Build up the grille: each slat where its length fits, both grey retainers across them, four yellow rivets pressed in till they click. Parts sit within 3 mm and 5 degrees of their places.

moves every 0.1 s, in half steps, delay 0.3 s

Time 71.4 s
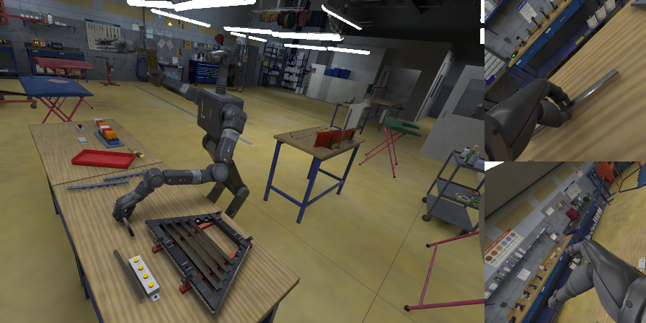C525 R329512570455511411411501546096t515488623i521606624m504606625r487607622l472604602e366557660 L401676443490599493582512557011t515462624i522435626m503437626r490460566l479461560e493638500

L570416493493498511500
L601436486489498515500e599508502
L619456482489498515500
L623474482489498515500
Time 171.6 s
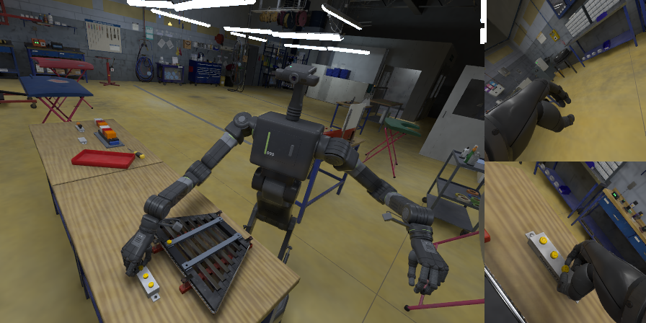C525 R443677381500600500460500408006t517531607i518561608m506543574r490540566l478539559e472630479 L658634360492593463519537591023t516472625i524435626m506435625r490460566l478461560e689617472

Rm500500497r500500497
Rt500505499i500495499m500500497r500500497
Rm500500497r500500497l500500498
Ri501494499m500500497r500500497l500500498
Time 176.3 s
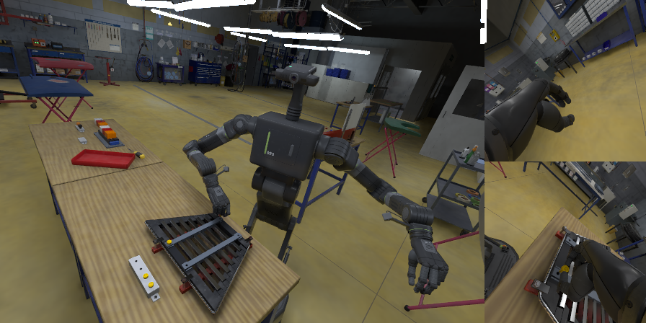C525 R505662448503600498569497428004t518533606i518560608m506545562r490542556l478542551e456628535 L658633360492593463519537591023t516472625i524435626m506435625r490460566l478461560e689617472

R498508498t499505497i501493497r500501500
R498510500
R498510500
R498512498
R498514498
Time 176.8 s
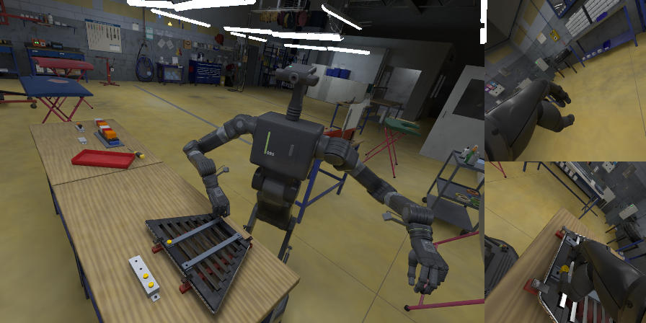C525 R504663448503600498569497428004t517533606i518559608m506545562r490543556l478542551e456628535 L658633360492593463519537591023t516472625i524435626m506435625r490460566l478461560e689617472

R498516498
R498516498
R498516498
R498514498
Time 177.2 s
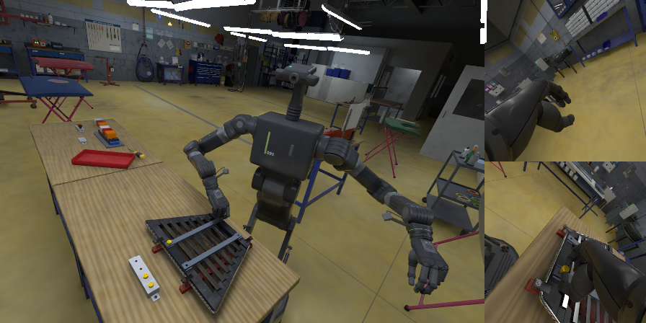C525 R504665448503600498569497428004t516533606i518559608m506545562r490543556l478542551e457628535 L658633360492593463519537591023t516472625i524435626m506435625r490460566l478461560e689617472

R498510500
hold
Rt501504498
hold
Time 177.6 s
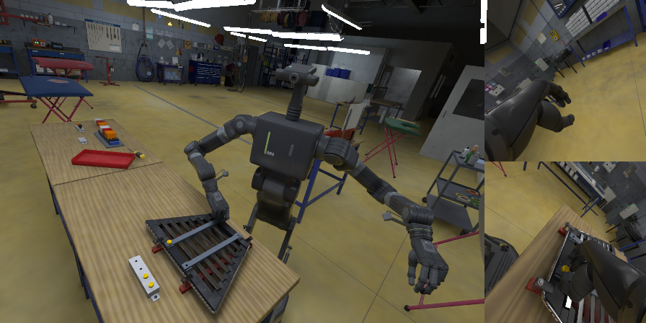C525 R504668448503600498569497428004t516533606i518560608m506545562r490543556l478542551e458629536 L658633360492593463519537591023t516472625i524435626m506435625r490460566l478461560e689617472

hold
Rt501502499i501496498
Rt499500500i500499500
Rt500499500i500501500
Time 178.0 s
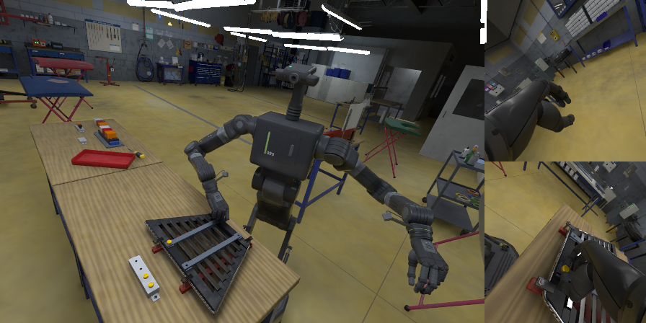C525 R504669448503600498569497428004t517533606i518559608m506545562r490543556l478542551e458629536 L658633360492593463519537591023t516472625i524435626m506435625r490460566l478461560e689617472

Rt500498500i500502500
Rt500497500i500502499
Rt500497501i500503500
Rt500494501i499506500m500499504r500498503l500498502
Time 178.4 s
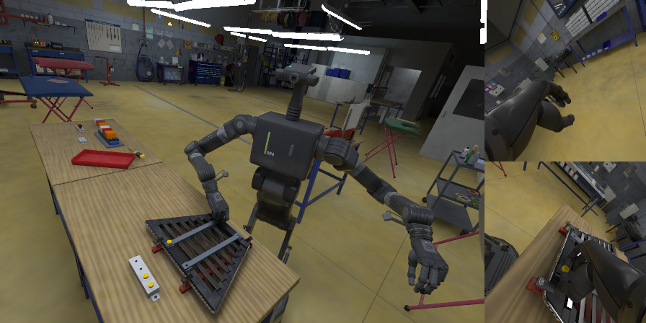C525 R504669448503600498569497428005t516532607i518560608m506545562r490543556l478542551e458629536 L658633360492593463519537591023t516472625i524435626m506435625r490460566l478461560e689617472

Rt500497500i499505500m500498507r500497504l500499503
Rm500499508r500498506l501498505
Rm500500506r500500504l500499503
R498490498m500500505r500500503
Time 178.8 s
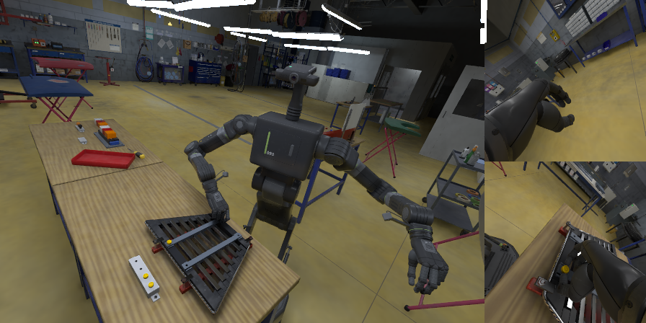C525 R504669448503600498569497428011t517528607i518564608m506545563r490543557l478542552e458629536 L658633360492593463519537591023t516472625i524435626m506435625r490460566l478461560e689617472

R498474498r500500502l500500502
R493452493498502498500t501500500r500500502e493494491
R484432481496506496500r500500502
R470430465489516491500r500500502l500500502
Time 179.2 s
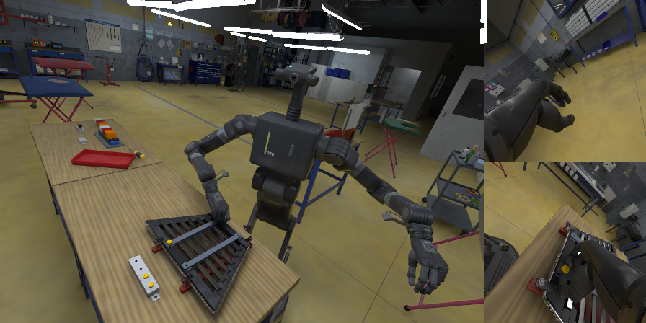C525 R505667448503600498569497428014t517527607i517568608m506543573r490541563l478540556e457629536 L658633360492593463519537591023t516472625i524435626m506435625r490460566l478461560e689617472

R455448448485524487500
R445472435480530484500
R441488430478534484500l501499501
R441496428479536488500
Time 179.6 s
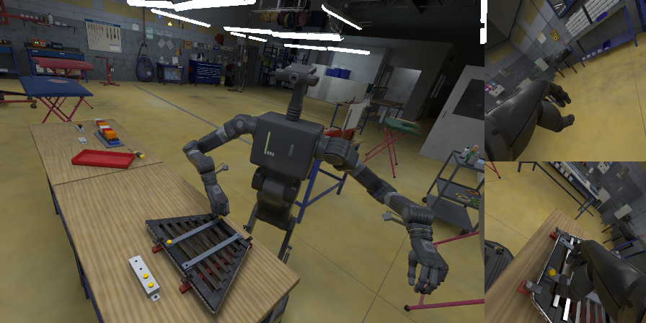C525 R502657444505600495565493425014t517526607i517568608m506543574r490540565l478540558e455627534 L659633360492593463519537591023t516472625i524435626m506435625r490460566l478461560e689617472

R440500424481538490500
R438500420483538494500
R435500414487540495500e532540457
R433500410492542499500e534540438
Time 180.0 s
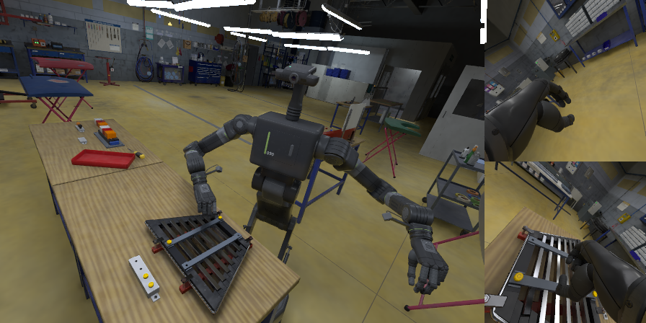C525 R492653431512597479546476414014t517526607i517568608m506543574r490540566l479539560e457629534 L658633360492593463519537591023t516472625i524435626m506435625r490460566l478461560e689617472

R433500408498542500500e532534422
R433500408504542502500
R435500408512542503500
R439500412516540502500
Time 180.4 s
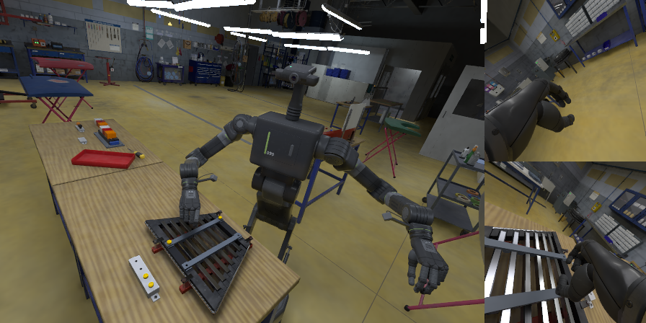C525 R479653414509594468521467408014t517526607i517568608m506543574r490540566l479539560e463636525 L658633360492593463519537591023t516472625i524435626m506435625r490460566l478461560e689617472

R441500415520538502500
R442504417524536500500
R444512421526534497500
R446524427526532495500
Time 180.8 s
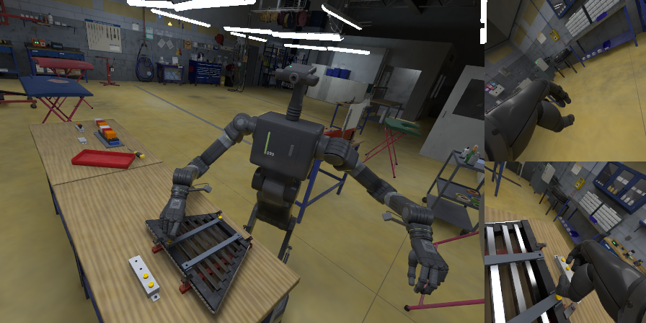C525 R466653396500596473495473404014t517526607i517568608m506543574r490540566l479539560e467639506 L658633360492593463519537591023t516472625i524435626m506435625r490460566l478461560e689617472

R453540434523530494500
R463552449520524494500
R475560470514514497500
R487554487506506499500
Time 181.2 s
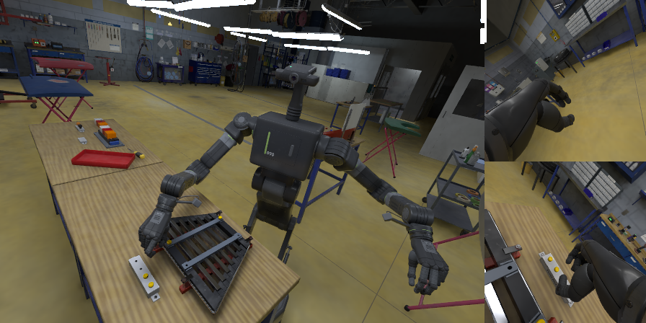C525 R455656381498599490472490405014t517526607i517568608m506543574r490540566l479539560e470632484 L658634360492593464519537591023t516472625i524435626m506435625r490460566l478461560e689617472

R494540497
R498524500
hold
hold
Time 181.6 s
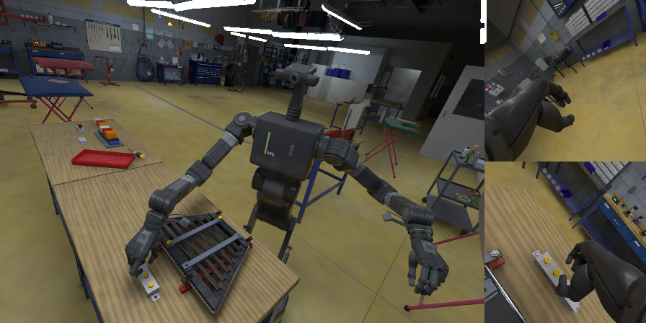C525 R450667374501600500461500408014t517526607i517568608m506543574r490540566l479539560e474627473 L658634360492593464519537591023t516472625i524435626m506435625r490460566l478461560e689617472

hold
hold
hold
R498498504
hold
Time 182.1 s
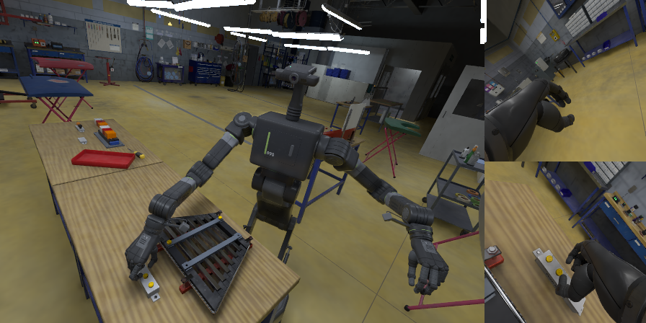C525 R450670374500600500461500408014t517526607i517568608m506543574r490540566l479539560e475627473 L658634360492593464519537591023t516472625i524435626m506435625r490460566l478461560e689617472

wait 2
R500512502
R500524500502502500500
R500530500
R498524500500500502500
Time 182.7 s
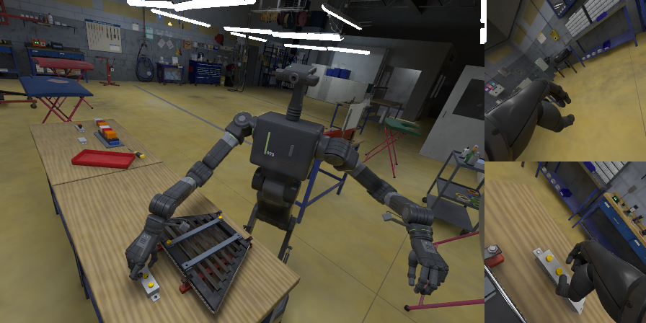C525 R450670375500600500461500408014t517526607i517568608m506543574r490540566l479539560e475628473 L658634360492593464519537591023t516472625i524435626m506435625r490460566l478461560e689617472

R496520502
R498516502
hold
hold
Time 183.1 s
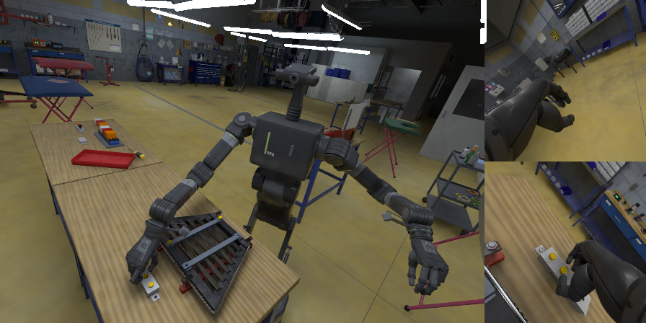C525 R450675374500600501460500408014t517526607i517568608m506543574r490540566l479539560e476629473 L658634360492593464519537591023t516472625i524435626m506435625r490460566l478461560e689617472

hold
Rt500505500i501495501
hold
hold
Ri500495500
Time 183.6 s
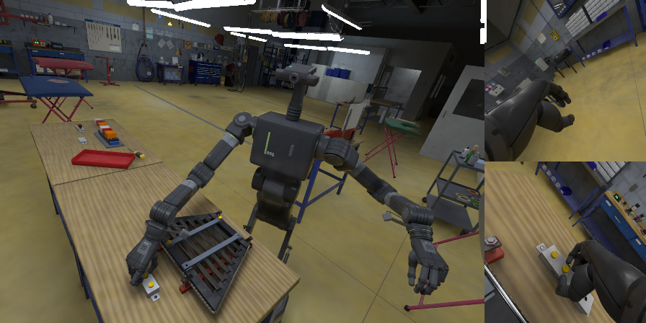C525 R450677375499600500460500408014t518527607i517567607m506543574r490540566l479539560e476629473 L658634360492593463519537591023t516472625i524435626m506435625r490460566l478461560e689617472

Rt500501500i500495500
Rt500502500i500495500
Rt500500499i500499499
Rt500502498i500498498m500500498r500500498l500500498
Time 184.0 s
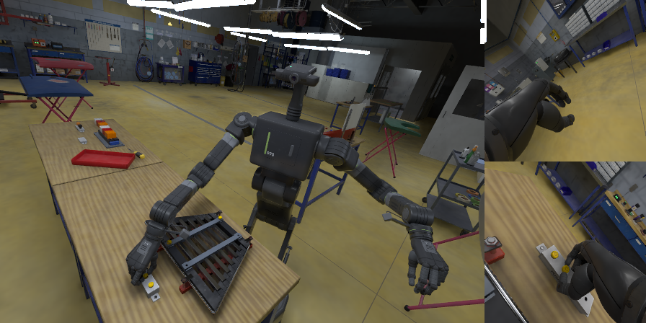C525 R450677374499600500460500408006t517531607i518561608m506543574r490540566l479539560e476629473 L658634360492593464519537591023t516472625i524435626m506435625r490460566l478461560e689617472

Rt501505497i501495497m500500497r500500497
Rm500500497l501500497
Rt501505498i501494498m500500497r500500497
Rm500500497r500500497l501501497
